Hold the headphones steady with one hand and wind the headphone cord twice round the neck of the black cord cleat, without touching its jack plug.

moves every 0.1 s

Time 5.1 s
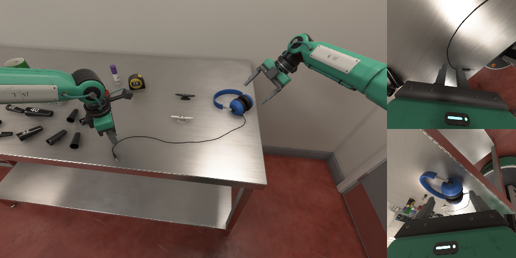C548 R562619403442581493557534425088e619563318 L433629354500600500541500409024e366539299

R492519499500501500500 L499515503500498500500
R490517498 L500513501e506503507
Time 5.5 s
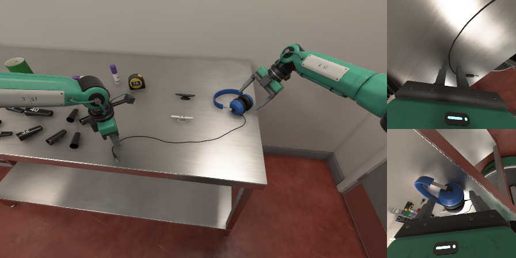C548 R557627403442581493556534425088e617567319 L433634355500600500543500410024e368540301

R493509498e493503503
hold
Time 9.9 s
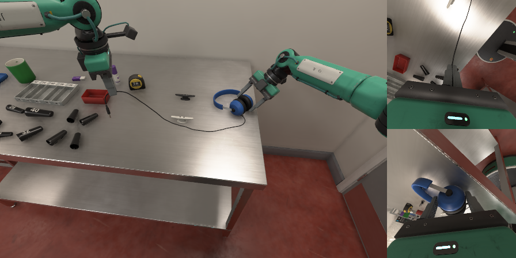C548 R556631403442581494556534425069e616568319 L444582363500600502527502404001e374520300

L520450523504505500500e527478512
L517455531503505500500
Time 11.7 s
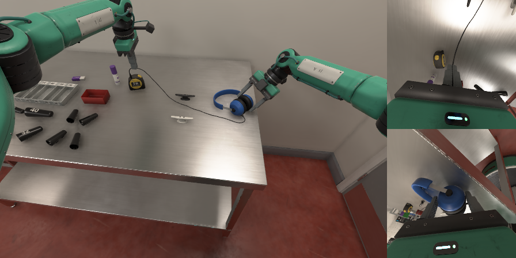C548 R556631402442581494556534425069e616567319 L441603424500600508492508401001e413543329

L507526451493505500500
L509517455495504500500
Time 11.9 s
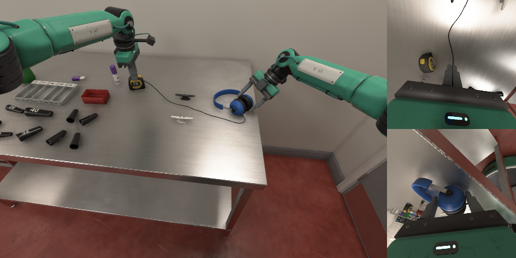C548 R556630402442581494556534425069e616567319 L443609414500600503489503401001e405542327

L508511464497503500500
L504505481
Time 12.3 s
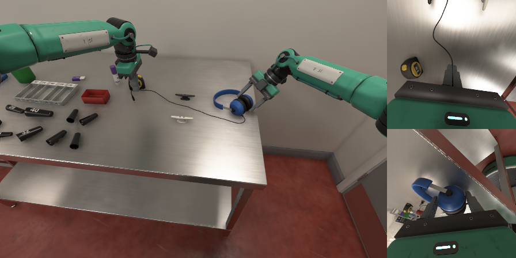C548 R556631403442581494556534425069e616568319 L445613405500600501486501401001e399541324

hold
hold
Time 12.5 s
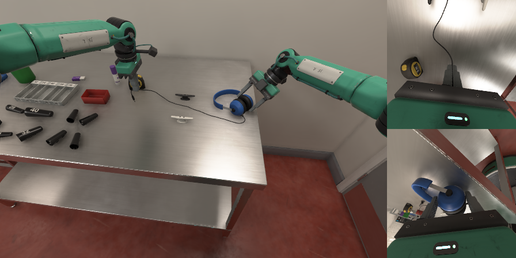C548 R555631403442581494556534425069e616567319 L445613405500600501486501401001e399541324

hold
hold
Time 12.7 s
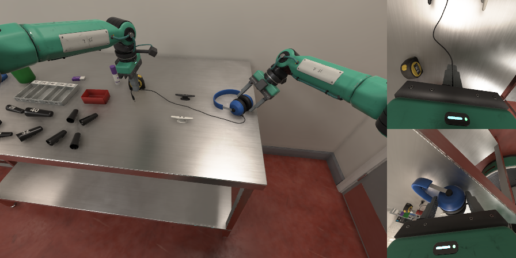C548 R556631403442581494556534425069e616567319 L445613405500600501486501401001e399541324

L500507502500506500500
L500516506500513500500
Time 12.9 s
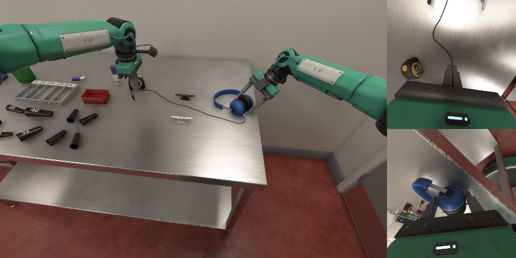C548 R556631403442582494556534425069e616567319 L445614405500600501483501401001e400541325

L506521513500521500500
L512522520501525500500
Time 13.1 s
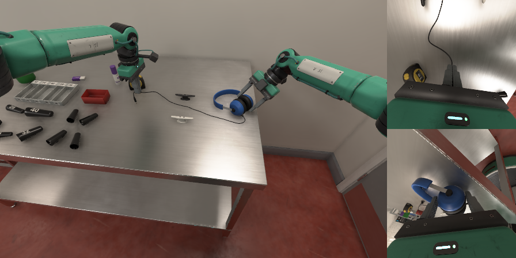C548 R556631403442582494556534425069e616568319 L446618408500600500468500405001e403545326

L515523522504522500500
L515523523507517500500
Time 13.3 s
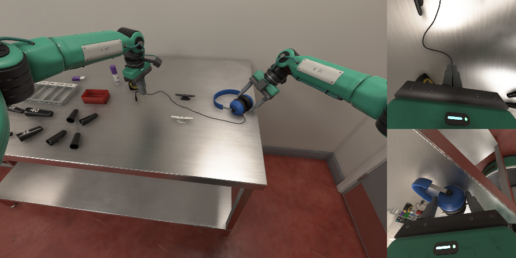C548 R555631402442581493556534425069e616567319 L449624413500600502452502412001e409550329

L515523524510511500500
L515522525512506500500
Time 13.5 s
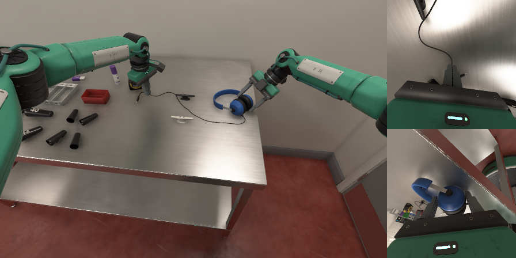C548 R556631402442581494556534425069e616567319 L452629419501600508445507417001e413554331

L518514526514504499500
L523507526515504499500
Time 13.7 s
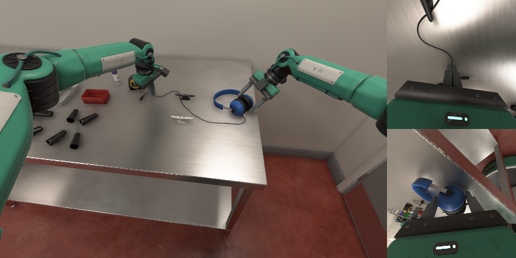C548 R556630402442581494556534425069e616567319 L456633424501598517442515420001e417557331

L527501524515505499500
L528499521513505499500
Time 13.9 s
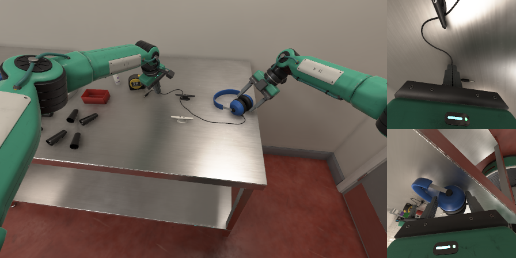C548 R555631402442581494556534425069e616567319 L462633430503596528439523424000e421558332

L525498516511505499500
L520498511508504499500
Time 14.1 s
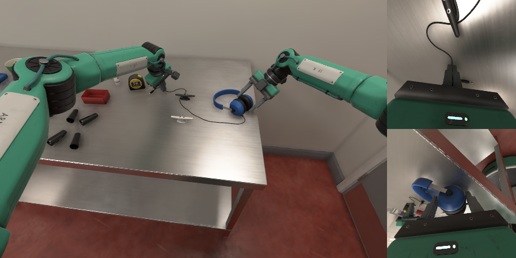C548 R555631402442581494556534425069e616567319 L467633434504594535436529429000e424559333

L511498505
hold
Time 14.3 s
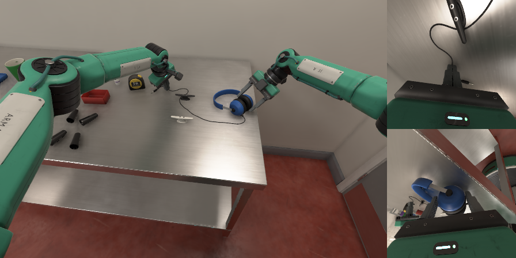C548 R555631402442581494556534425069e616567319 L470633436505592538435532431000e426560333

hold
hold
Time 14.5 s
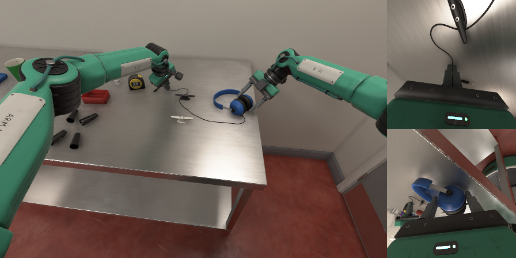C548 R555631402442581494556534425069e616567319 L470633436505592538435532431000e426560333

hold
hold
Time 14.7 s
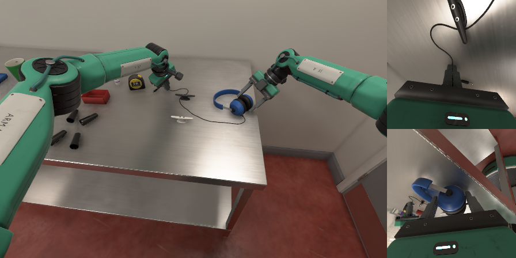C548 R555631402442581494556534425069e616567319 L470633436505592538435532431000e426560333

L499498498
L499498497
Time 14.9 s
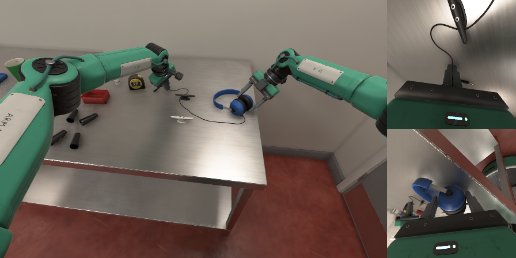C548 R555631402442581494556534425069e616567319 L470633436505592538435532431000e426560333

hold
hold
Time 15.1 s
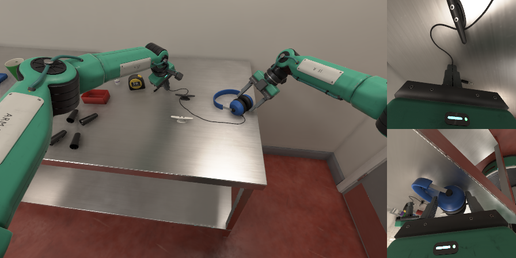C548 R555631402442581494556534425069e616567319 L470633436505592538435532431000e426560333

hold
hold
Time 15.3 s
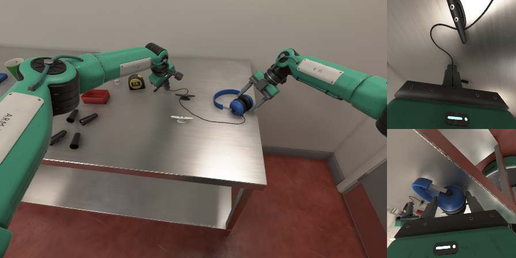C548 R555631402442581494556534425069e616567319 L470633436505592538435532431000e426560333

hold
L498498503506509503500
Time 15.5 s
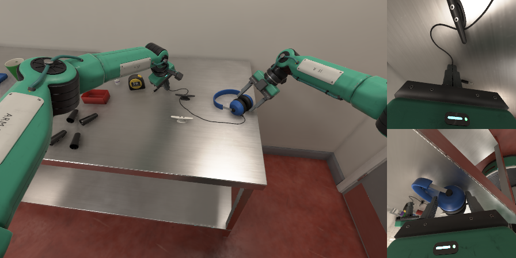C548 R555631402442581494556534425069e616567319 L470633436505592538435532431000e426560333

L497498510513518507500
L497497519517527513500
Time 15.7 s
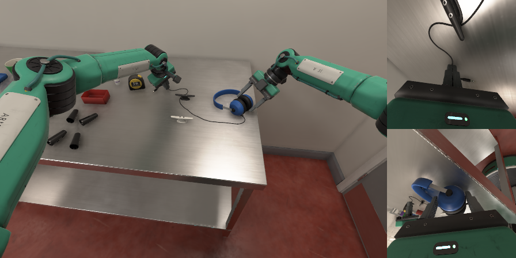C548 R555631402442581494556534425069e616568319 L469633438506589545425534443000e423559333

L502497525518534518500
L512498527517536520500
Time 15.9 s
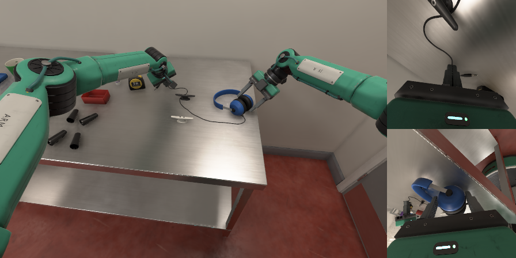C548 R556631403442581494556534425069e616568319 L470632444507583555410529468000e425561333

L521498525515534521500
L530498515513531520500
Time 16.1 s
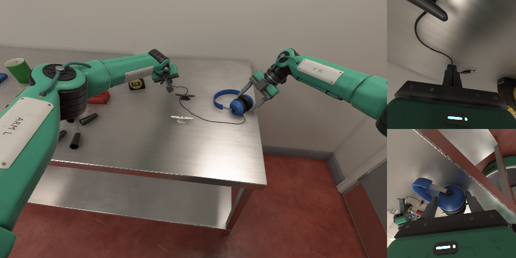C548 R556631402442581494556534425069e616567319 L474632450509578562401516495000e431564334

L536497505510528518500
L538498497507526517500
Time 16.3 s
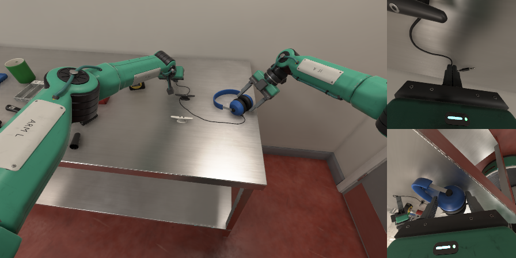C548 R555631402442581494556534425069e616567319 L481632451512575565401501517000e436566334

L538498492505526517500
L537498487504526518500
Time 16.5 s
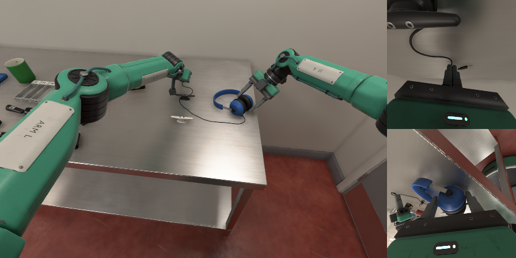C548 R555631402442581494556534425069e616567319 L490632451515575565407487536000e440567334

L535498483503526518500
L534499480502525517500
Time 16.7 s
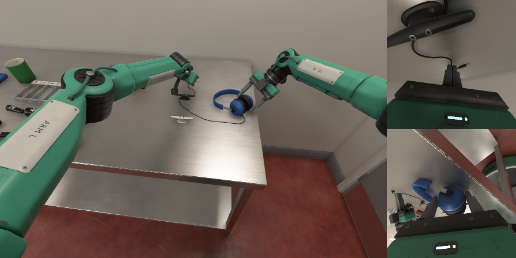C548 R555631402442581494556534425069e616567319 L498632447517575563419474552000e443566334

L531500478500524516500
L527500473498524516500
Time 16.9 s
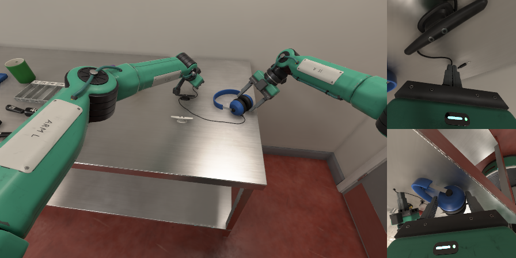C548 R555631402442581494556534425069e616567319 L505632443518578560433465566000e446565334

L524499468496524516500
L518499465493523516500
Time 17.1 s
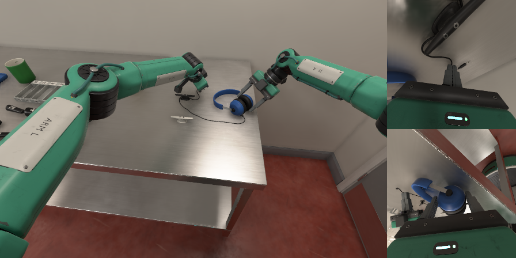C548 R555631402442581494556534425069e616568319 L510632437519582555451459577000e446563334

L512500463490522515500e508491500
L506500461488521514500e506493501
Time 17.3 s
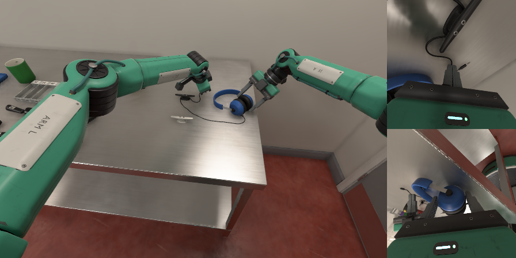C548 R555631402442581494556534425069e616568319 L514633429517587546470461587000e447560334

L501500460486521514500
L496499460485524515500
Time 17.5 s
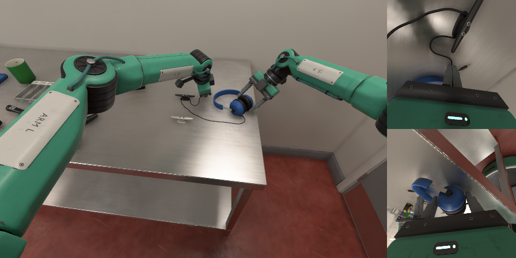C548 R555631403442581494556534425069e615568319 L514633421514593534488467594000e446559334

L494498462485527514500
L492496469487525511500
